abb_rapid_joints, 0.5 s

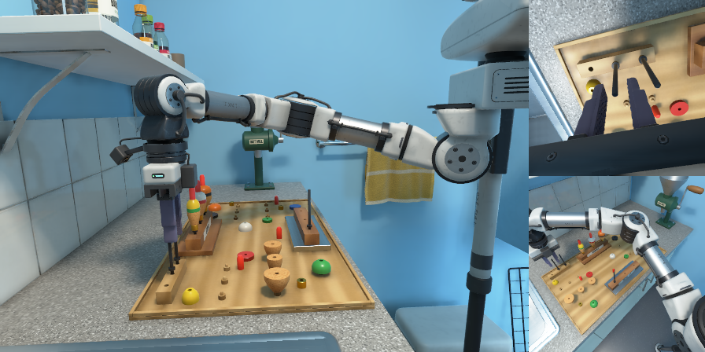R joints 11 104 -87 77 -77 96 -127, 765 279 106, 0 0 -100, 23 -97 0, 25. Torso joints 626. Base. Camera 494 776 299, 21 -96 -19, -98 -21 -3
MoveAbsJ [11.4,104.0,-87.3,76.7,-77.1,95.6,-127.1], vmax, fine, tool0;
g_MoveTo 24.9;
Set_torso [626.1];
Set_base [0.0,0.0,0.0];

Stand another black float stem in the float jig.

MoveAbsJ [11.0,101.8,-89.1,76.5,-79.0,93.4,-127.5], vmax, fine, tool0;
Set_base [-0.1,0.0,0.0];
